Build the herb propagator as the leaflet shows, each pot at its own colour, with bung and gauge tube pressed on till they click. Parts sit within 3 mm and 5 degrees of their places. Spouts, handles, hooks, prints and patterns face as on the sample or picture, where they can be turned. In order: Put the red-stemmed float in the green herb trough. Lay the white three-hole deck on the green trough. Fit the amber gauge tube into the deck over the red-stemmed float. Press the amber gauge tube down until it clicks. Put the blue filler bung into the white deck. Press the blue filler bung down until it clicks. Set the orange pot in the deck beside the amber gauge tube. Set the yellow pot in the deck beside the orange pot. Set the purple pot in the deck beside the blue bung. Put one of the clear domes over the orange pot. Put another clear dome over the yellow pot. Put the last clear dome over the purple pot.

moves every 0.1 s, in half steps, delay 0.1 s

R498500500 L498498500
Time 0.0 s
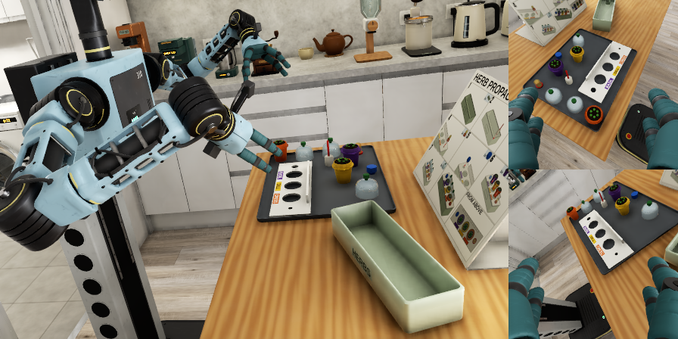C523 R485570445520558579576542450112t519434631i519566631m481566631r481434631e404567393 L500562582526566430407497463112t519566631i519434631m481434631r481566631e425569638

B501500505
B502501517
L498500500 B505503534
B507505549
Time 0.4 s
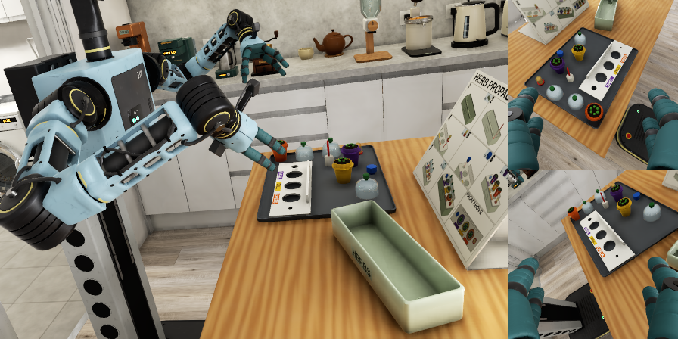C523 R488570448517558580577542453112t519434631i519566631m481566631r481434631e407567393 L498562586528566431409497460112t519566631i519434631m481434631r481566631e423569638

R499498504 B509506561
B510506567
B510506569
B509505566
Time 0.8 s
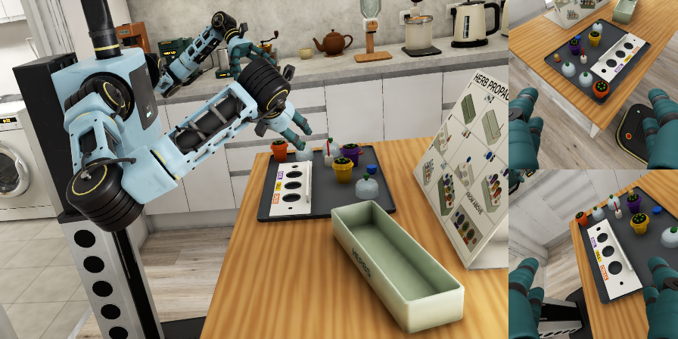C523 R503570470503558581585542467112t519434631i519566631m481566631r481434631e431567400 L488562607540566437417497444112t519566631i519434631m481434631r481566631e406569644

B508505559
B506504546
B504503531
B502501514
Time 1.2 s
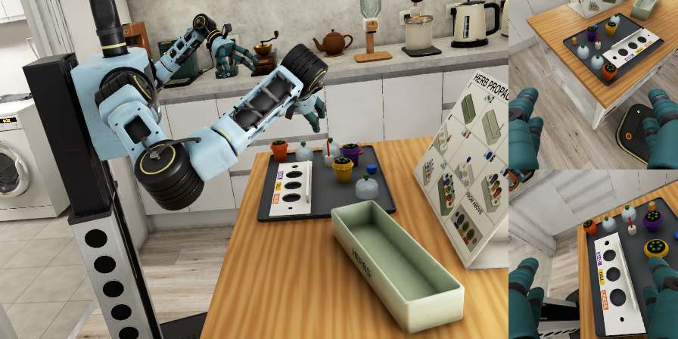C523 R513570491490558581589542481112t519434631i519566631m481566631r481434631e455567411 L476562624550566444427497431112t519566631i519434631m481434631r481566631e387569647

hold
hold
hold
hold
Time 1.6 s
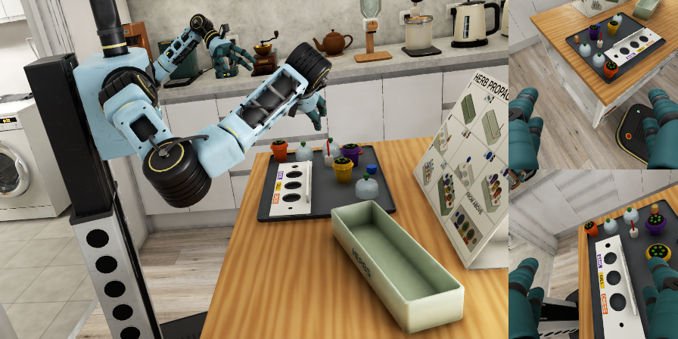C523 R513570492489558581589542482112t519434631i519566631m481566631r481434631e458567413 L475562624551566445428497431112t519566631i519434631m481434631r481566631e385569647

hold
hold
hold
hold
R502504510498504498500t500511500i500490500m500490500r500510500
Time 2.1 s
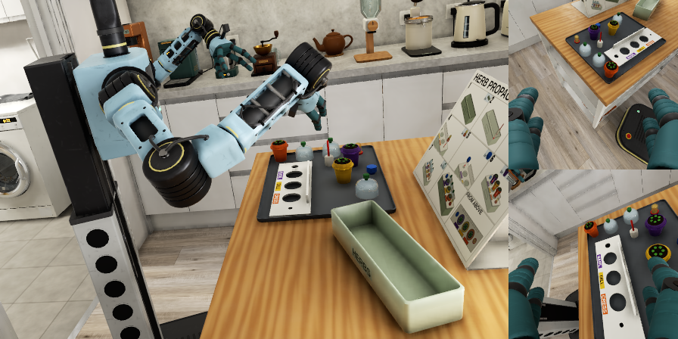C523 R513570492489558581589542482112t519434631i519566631m481566631r481434631e458567413 L475562625550566445428497431112t519566631i519434631m481434631r481566631e385569648

R509510525495510495500t500512500i500488500m500488500r500512500
R520524549490520492500t500511500i500489500m500489500r500511500
R531534571485528487500t500510499i500490499m500490499r500510499
R538544590478536484500t500511500i500489500m500489500r500511500
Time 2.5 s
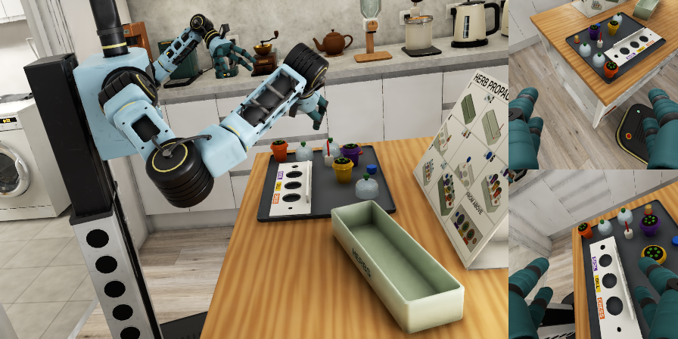C523 R515572497495561579589539475092t519446631i519555632m481555632r481445632e459567414 L475562624550566445428497431112t519566631i519434631m481434631r481566631e385569648

R545548603476540482500t500511500i500489500m500489500r500511500
R549550611474542483500t500512500i500488500m500488500r500512500
R549550615474544483500t500512500i500489500m500489500r500511500
R549550615472544483500t500511500i500489500m500489500r500511500
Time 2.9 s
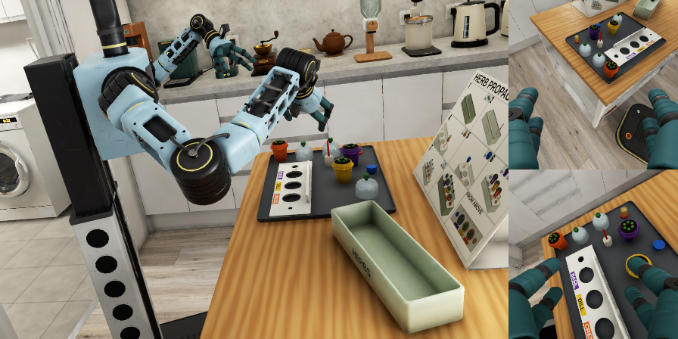C523 R523581512515571569584528453066t519460631i519542631m481542631r481458631e466571420 L475562625550566445428497431112t519566631i519434631m481434631r481566631e385569648

R549550615471546485500t500512500i500489500m500489500r500511500
R549552615471546487500t500512500i500488500m500488500r500512500
R547554613469546490500t500512500i500488500m500488500r500512500
R546556609470542492500t500506500i500487500m500487500r500512500
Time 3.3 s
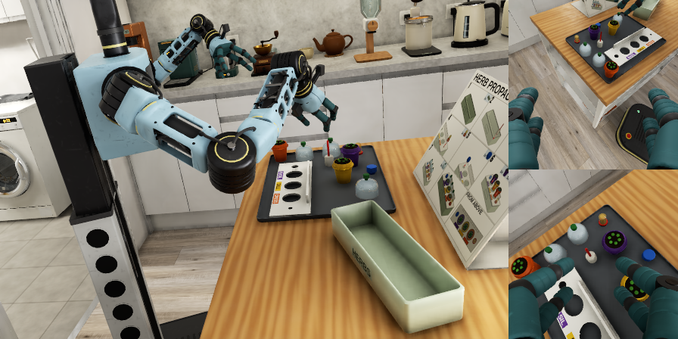C523 R532590529533579551572514432039t519474631i519530632m481530632r481470632e478575436 L475562625550566445428497430112t519566631i519434631m481434631r481566631e385569648

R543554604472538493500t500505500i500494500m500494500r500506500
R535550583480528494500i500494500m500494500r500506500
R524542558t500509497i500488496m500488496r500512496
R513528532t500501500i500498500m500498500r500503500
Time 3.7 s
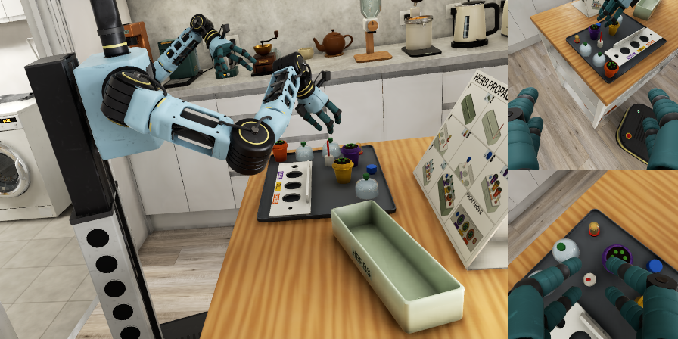C523 R539598544543584533558502418023t519481631i519520631m481520631r481479631e486576458 L475562625550566445428497430112t519566631i519434631m481434631r481566631e385569647

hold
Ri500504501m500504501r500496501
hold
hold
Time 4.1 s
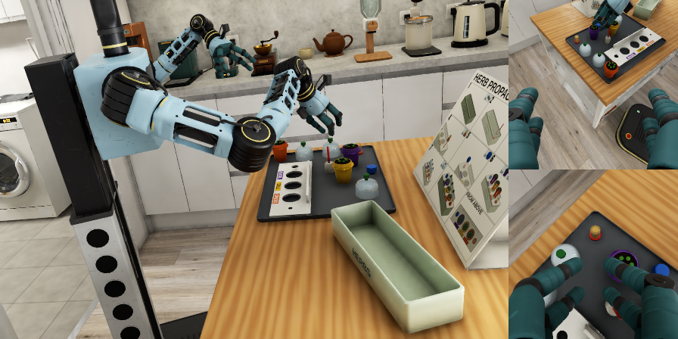C523 R540601547545584531556500417020t519482631i519518631m481518631r481482631e486577463 L475562625551566445428497431112t519566631i519434631m481434631r481566631e385569647

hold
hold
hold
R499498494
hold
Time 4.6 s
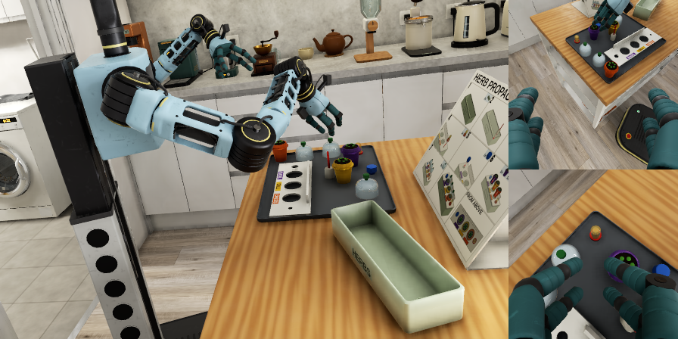C523 R540601547545584531556500417021t519482631i519519631m481519631r481481631e486577463 L475562625551566445428497431112t519566631i519434631m481434631r481566631e385569647

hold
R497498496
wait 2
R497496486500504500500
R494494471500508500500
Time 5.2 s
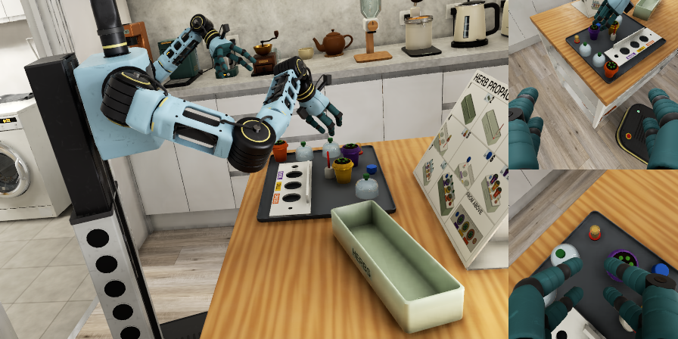C523 R540601547545584531556500417021t519482631i519519631m481519631r481481631e486577462 L475562625550566445428497431112t519566631i519434631m481434631r481566631e385569647

R491490445500516500500
R486488421500522500500
R485490405500526500500e485500434
R484494399498526500500
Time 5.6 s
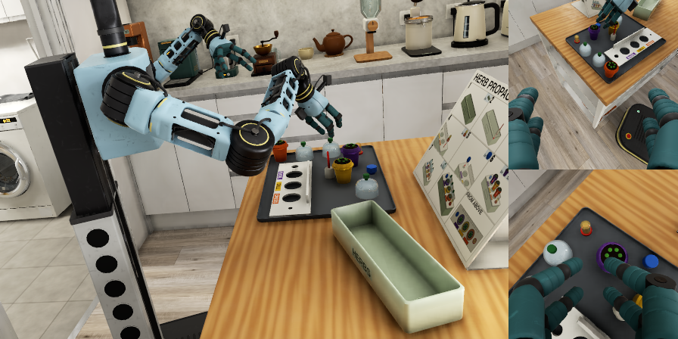C523 R539600540547584528551500414021t519482631i519519631m481519631r481481631e485577458 L475562625550566445428497431112t519566631i519434631m481434631r481566631e385569647

R486502417498520500500
R490510439
R493510465
R496508482
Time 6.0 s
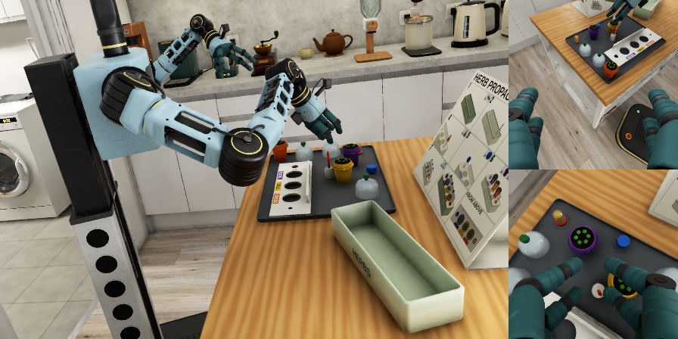C523 R537599528550584522541500409021t519482631i519519631m481519631r481481631e482578448 L475562625551566445428497431112t519566631i519434631m481434631r481566631e385569647

hold
hold
hold
R500510498
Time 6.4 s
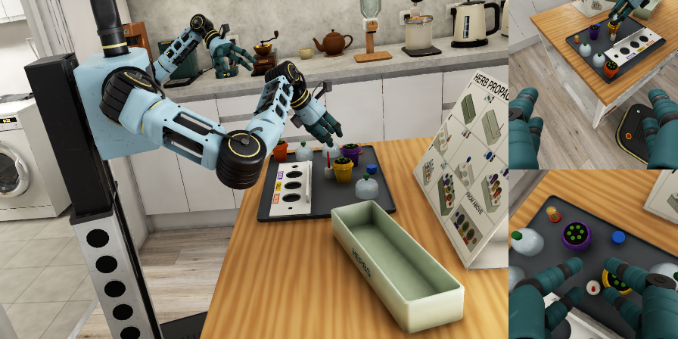C523 R537601525550584521540500408021t519482631i519519631m481519631r481481631e481578446 L475562625550566445428497431112t519566631i519434631m481434631r481566631e385569647

R500520498
R500532498
R498538498
R498538498
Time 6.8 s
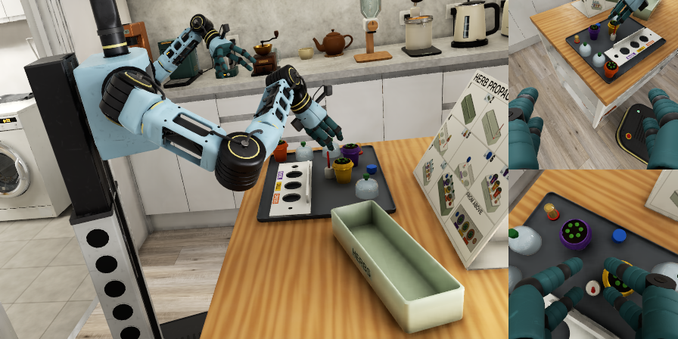C523 R537603525550584521540500408021t519482631i519519631m481519631r481481631e481579446 L475562625550566445428497431112t519566631i519434631m481434631r481566631e385569647

R498532498
R500520498
hold
hold
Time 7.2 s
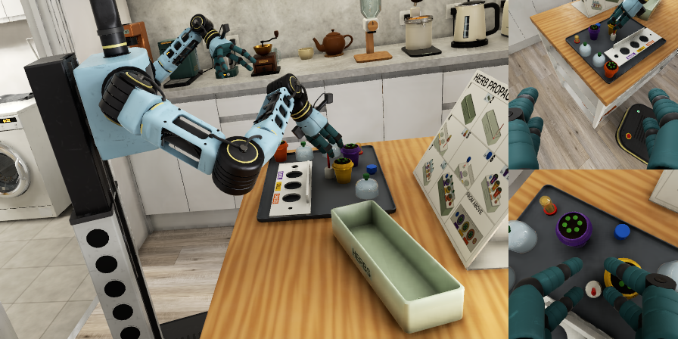C523 R537609525550584521540500408021t519482631i519519631m481519631r481481631e479581446 L475562625550566445428497431112t519566631i519434631m481434631r481566631e385569647

hold
hold
Rt500490500i500509500m500492500r500508500
Rt500473500i500522501m500489500r500511500
Ri500522501
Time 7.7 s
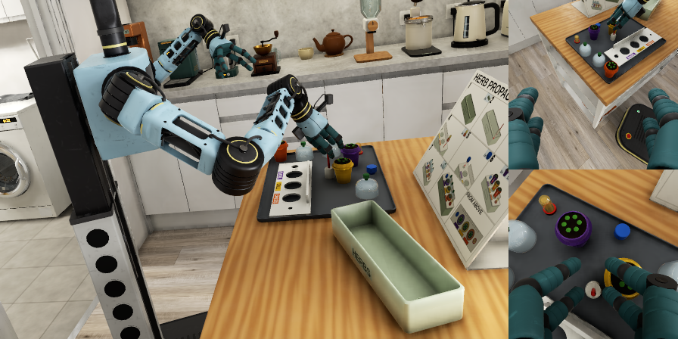C523 R537609525550584521540500408029t519477632i519522631m481516631r481484631e479581446 L475562625550566445428497431112t519566631i519434631m481434631r481566631e385569647

Ri500520500
hold
Rm500496500r500504500
Rm500495499r500506499
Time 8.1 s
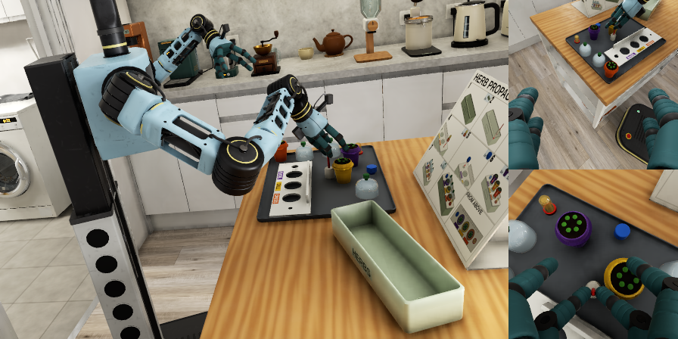C523 R537609525550584521540500408071t519455631i519543632m481510631r481490631e479581446 L475562625550566445428497431112t519566631i519434631m481434631r481566631e385569647

Rm500493499r500507499
Rm500492498r500508498
Rm500491496r500509496
Rm500491495r500509495
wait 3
R497482496
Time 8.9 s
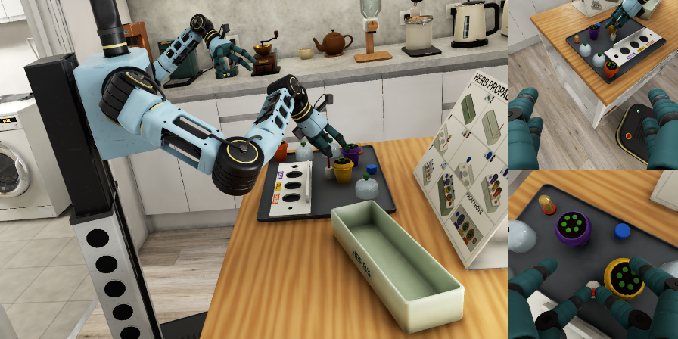C523 R537609525550584521540500408074t519455631i519545631m481509631r481491631e479581446 L475562625550566445428497431112t519566631i519434631m481434631r481566631e385569647

R497462496500502500500
R499426494500508500500e520474508
R498396492502512500500e527462515
R500376482502518500500e532454516
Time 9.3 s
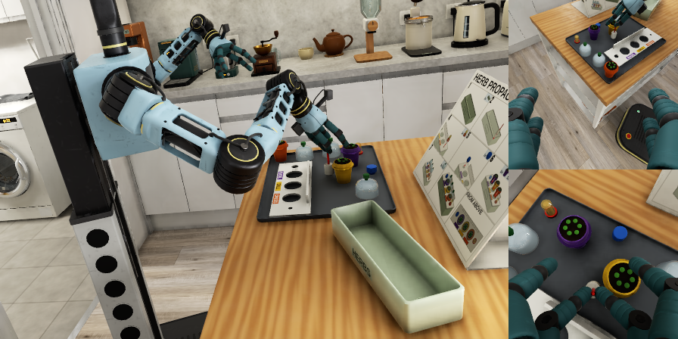C523 R537605525550584520539500408074t519455631i519545631m481509631r481491631e480580446 L475562625550566445428497431112t519566631i519434631m481434631r481566631e385569647

R500374469500520500500e529454515
R504402450500522500500e518462496
R506436429500520500500
R511466400500522500500
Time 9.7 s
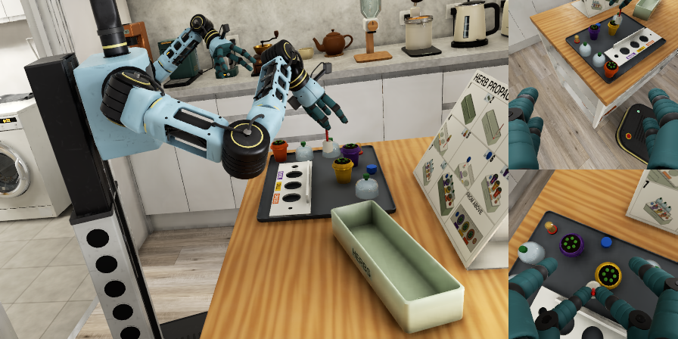C523 R537586521552584516529500404074t519455631i519545631m481509631r481491631e485573447 L475562625550566445428497431112t519566631i519434631m481434631r481566631e385569647

R513482373500524500500
R516490354500526500500
R516492346498528500500e449480406
R516494344498528500500e445472407
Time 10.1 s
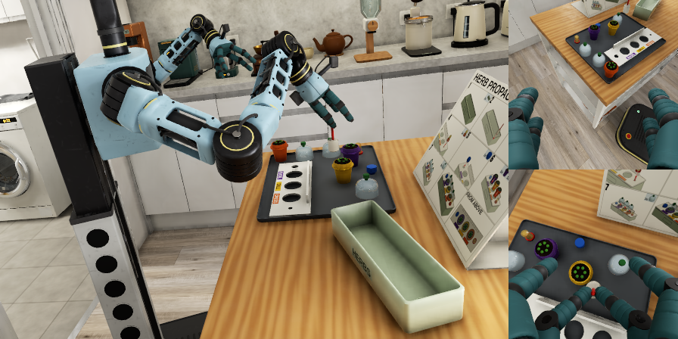C523 R539582507553584511519501402074t519455631i519545631m481509631r481491631e481571437 L475562625550566445428497431112t519566631i519434631m481434631r481566631e385569647

R518494344498530500500e442464412
R518494344500530500500e436464417
R518492344500530500500
R516492344500528500500
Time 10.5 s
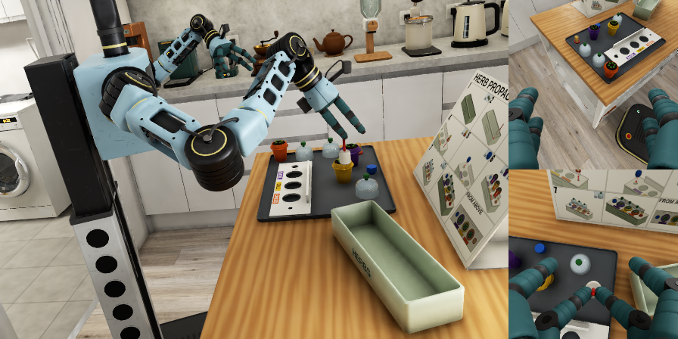C523 R543581480554584501502500400074t519455631i519545631m481509631r481491631e471566423 L475562625551566445428497431112t519566631i519434631m481434631r481566631e385569647

R515492342498528500500
R515492342498528500500
R516492344498530500500
R518492344498530498500
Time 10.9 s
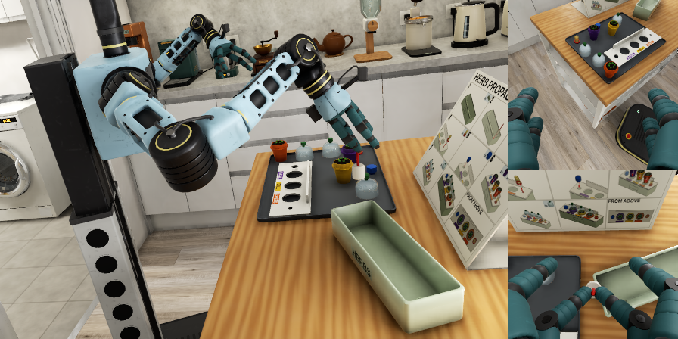C523 R545581455553584494487501401074t519455631i519545631m481509631r481491631e461559412 L475562625550566445428497431112t519566631i519434631m481434631r481566631e385569647

R518492344498530498500
R518492344500528498500
R516492344500528500500
R516496344500528500500
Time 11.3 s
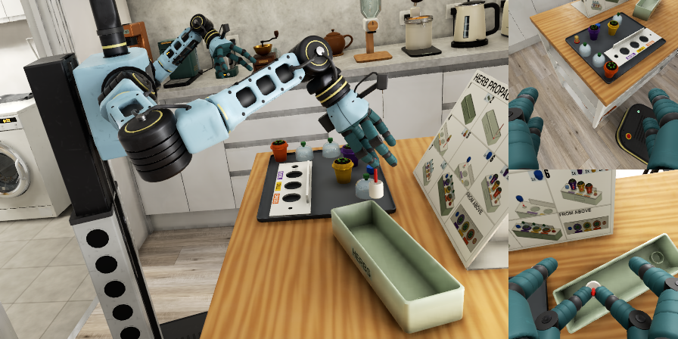C523 R548580431552584485472500404074t519455631i519545631m481509631r481491631e453550407 L475562624550566445428497431112t519566631i519434631m481434631r481566631e385569647

R516500344498528500500
R516512346498530498500
R515522348498530498500
R515544360498528498500
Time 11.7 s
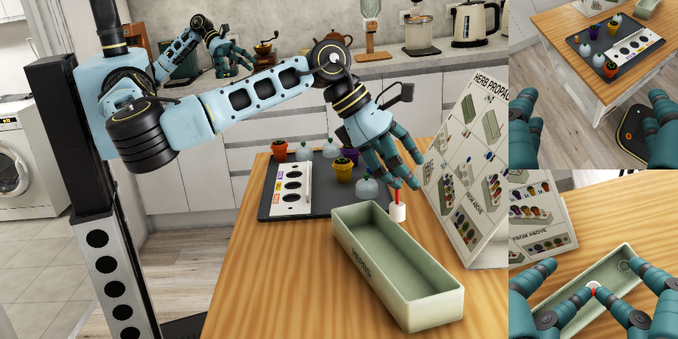C523 R551580406549584478458501409074t519455631i519545631m481509631r481491631e450547405 L475562624551566445428497431112t519566631i519434631m481434631r481566631e385569648

R511562380498524500500
R508568417498518500500
R502562451
R500542480
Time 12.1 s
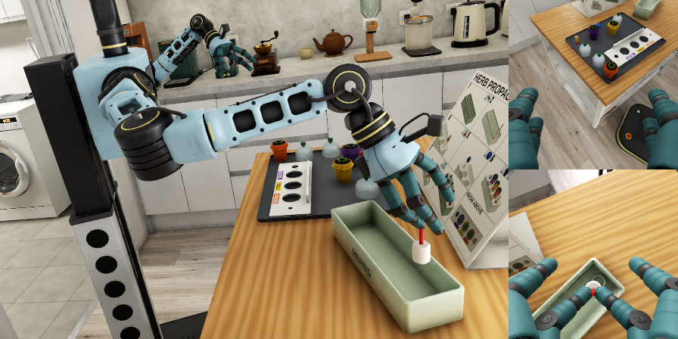C523 R554587386546584471446501416074t519455631i519545631m481509631r481491631e453551407 L475562624550566445428497431112t519566631i519434631m481434631r481566631e385569648

R499524494
hold
hold
R498500500
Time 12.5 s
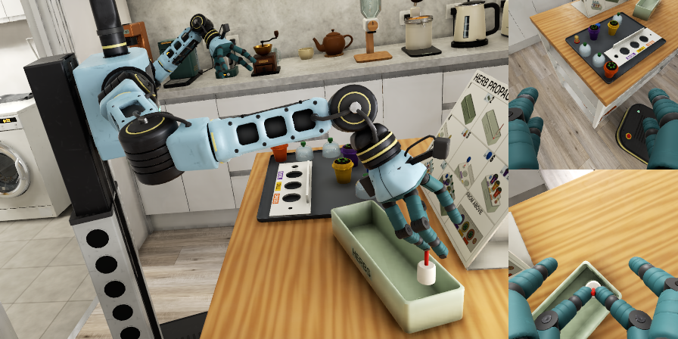C523 R554593383545584470444500417074t519455631i519545631m481509631r481491631e453553407 L475562624550566445428497431112t519566631i519434631m481434631r481566631e385569648

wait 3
R496498503
R497498505
hold
hold
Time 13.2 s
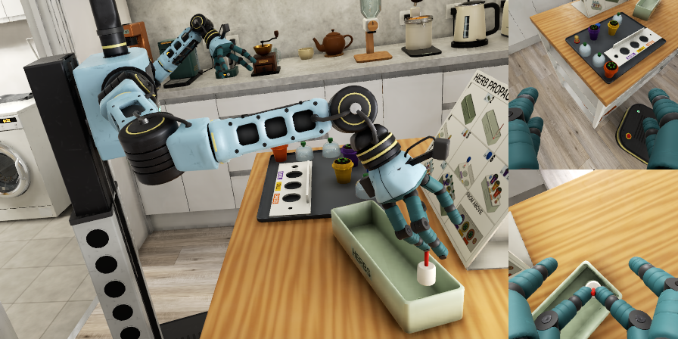C523 R554593384545584470444500417074t519455631i519545631m481509631r481491631e453553407 L475562624550566445428497431112t519566631i519434631m481434631r481566631e385569648

hold
hold
R496512501
R495528503
R495550503
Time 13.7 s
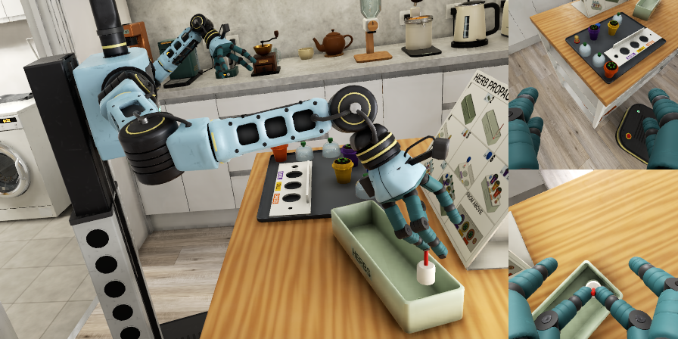C523 R554593384545584470444500417074t519455631i519545631m481509631r481491631e453553407 L475562624550566445428497431112t519566631i519434631m481434631r481566631e385569648

R496564503
R496564501
R496554501e502508502
R496542501e502506502
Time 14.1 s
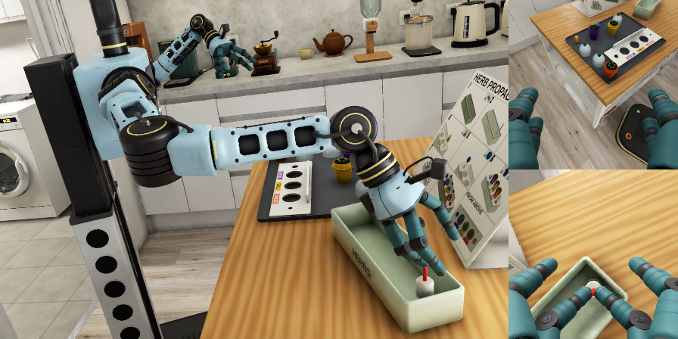C523 R554602384545584470444500417074t519455631i519545631m481509631r481491631e452554407 L475562624550566445428497431112t519566631i519434631m481434631r481566631e385569648

R498534500e500504502
R498522500e500504502
Re502504502
hold
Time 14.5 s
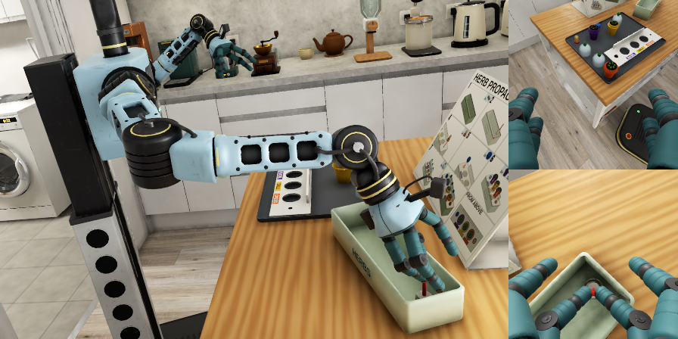C523 R554608384545584470444500417074t519455631i519545631m481509631r481491631e453555407 L475562624550566445428497431112t519566631i519434631m481434631r481566631e385569648

hold
hold
Rm500509500r500491500
Rm500512499r500488499
Rm500510498r500490498
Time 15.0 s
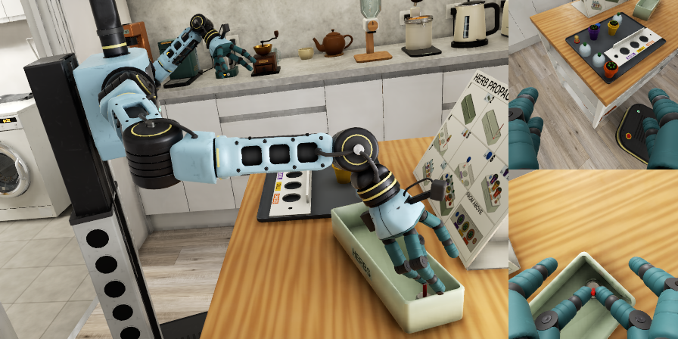C523 R554609384545584470444500417074t519455631i519545631m481510631r481490631e453555407 L475562624550566445428497431112t519566631i519434631m481434631r481566631e385569648

Rm500510499r500490499
Rm500504501r500496501
Rm500501501r500499501
hold
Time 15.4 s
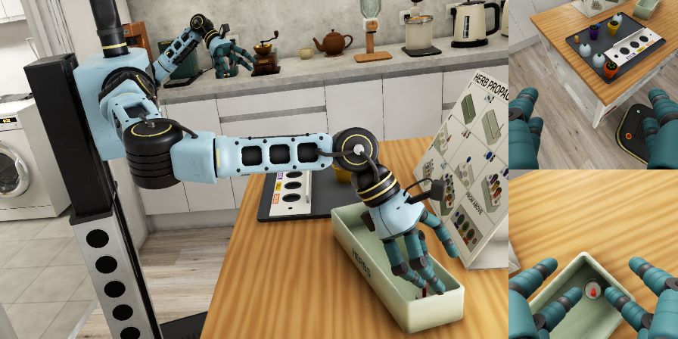C523 R554609384545584470444500417074t519455631i519545631m481522631r481478631e453555407 L475562624550566445428497431112t519566631i519434631m481434631r481566631e385569648

Rm500498500r500502500
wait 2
R496484503500498500500t500511500i500489500m500498500r500502500
R495468507502492502500m500498500
R492450522503482504500t500511499i500489499
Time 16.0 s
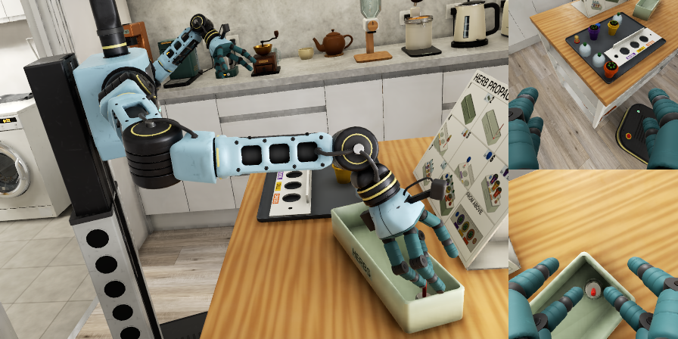C523 R554608384545584470445500417066t519459631i519542632m481519631r481481631e453555407 L475562624550566445428497431112t519566631i519434631m481434631r481566631e385569648

R490440543505470507500t500512499i500489499
R491450567506460509500t500512500i500488500
R491468586504454511500t500512500i500488500
R494486595505450513500t500510500i500488500
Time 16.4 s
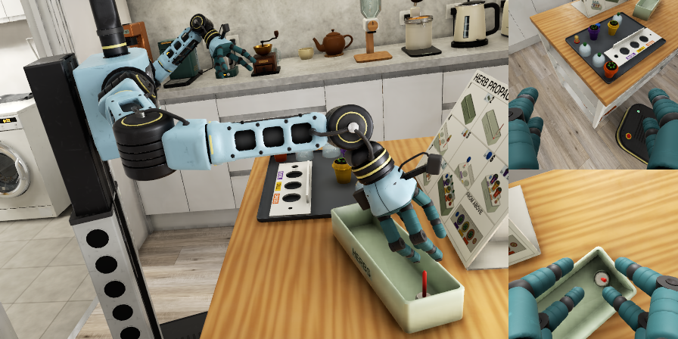C523 R553600391546586479458500409038t519474631i519529631m481518631r481482631e451550406 L475562624550566445428497431112t519566631i519434631m481434631r481566631e385569648

R498500600505450513500t500505500i500495500
R502506602505448513500t500504500i500495500
R504510603503448514500t500503500i500495499m500495499r500505499
R506512603503448514500t500512496i500481493m500481493r500519493
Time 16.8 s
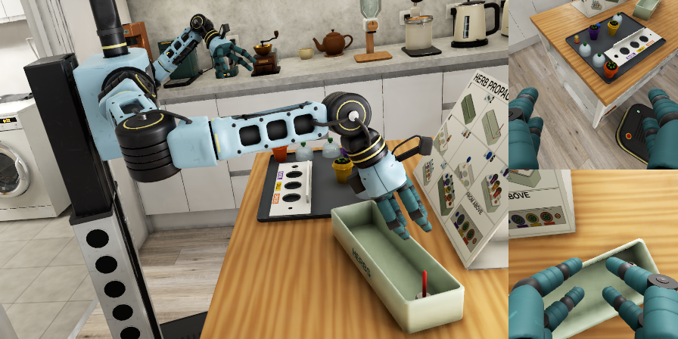C523 R553600407543590493484500401023t519481631i519520631m481518631r481482631e452551406 L475562624550566445428497431112t519566631i519434631m481434631r481566631e385569648

R506512603501448514500t500504499i500493498m500493498r500507498
R502512602501450514500t500498501i500502501m500504501r500496501
R498512602499450515500
R492510604499450515500
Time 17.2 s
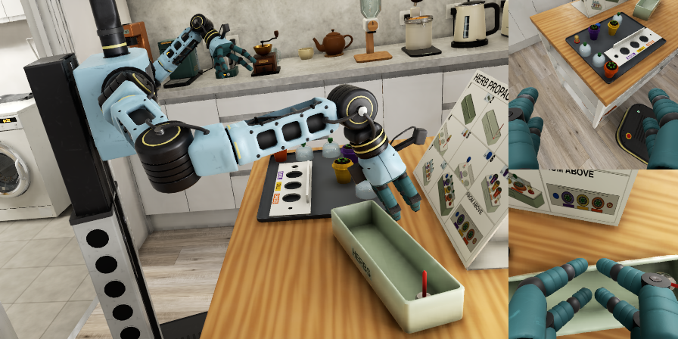C523 R554602423537593504511500401011t519485630i519513629m481511629r481488629e457558410 L475562624550566445428497431112t519566631i519434631m481434631r481566631e385569648

R489510606497448515500
R481510608496448513500
R472510607495450513500
R465510609494450511500
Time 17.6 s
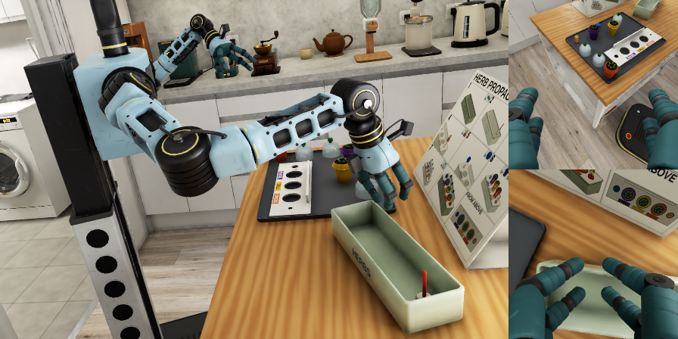C523 R552604440527596511538500407018t519483631i519517631m481517631r481483631e463563414 L475562624550566445428497431112t519566631i519434631m481434631r481566631e385569648

R457510611492450512500
R449512612492450512500
R443512613492450512500
R439512612492448512500
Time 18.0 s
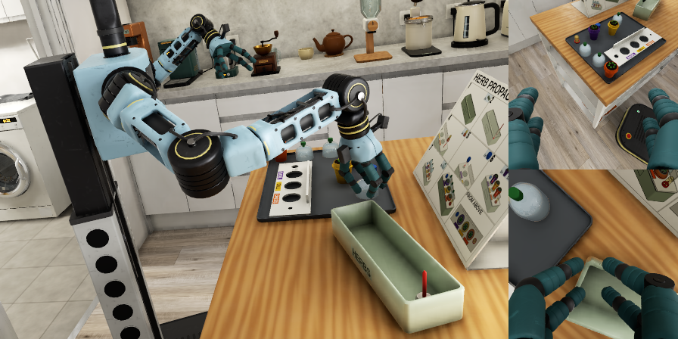C523 R545606457518598513561499421019t519483631i519518631m481517631r481483631e466566418 L475562625550566445428497431112t519566631i519434631m481434631r481566631e385569648

R435512613492448512500
R433512613490450510500
R429512616489452508500e531518541
R430512618489452508500
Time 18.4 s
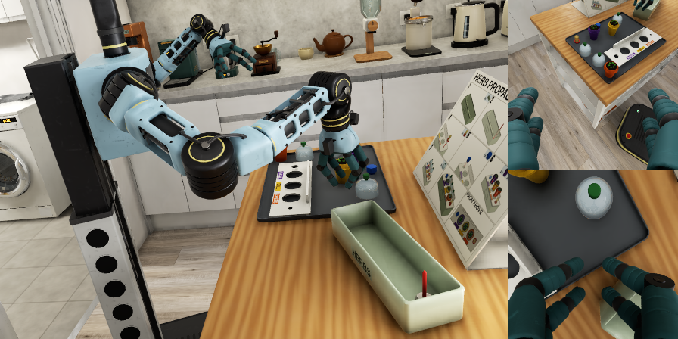C523 R537608473510599512578500438019t519483631i519518631m481517631r481483631e470570423 L475562625550566445428497431112t519566631i519434631m481434631r481566631e385569648

R432512618489450508500
R437514615489450506500
R443514613489450504500
R449518612489452504500e540516578
